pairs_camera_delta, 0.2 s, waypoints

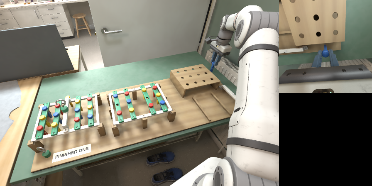R 449 -184 868, 3 71 71, -26 -68 69, 21. Base. Camera 632, -3 -71 -70

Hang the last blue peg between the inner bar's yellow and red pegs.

position x=-5 y=-35 z=-38 rotation rx=+0.0 ry=+0.4 rz=+0.4 grip=-5 | base forward=+0 left=+0 turn_left=+0.0
